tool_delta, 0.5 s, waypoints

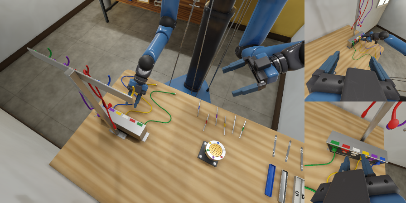R -130 681 366, -39 65 -65, -90 -41 13, 36. L 269 437 323, -86 50 -8, -9 0 100, 94. Base. Camera 831, -3 87 49, 100 3 0

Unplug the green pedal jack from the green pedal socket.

R492400550505492561500 L500500500 B500500500
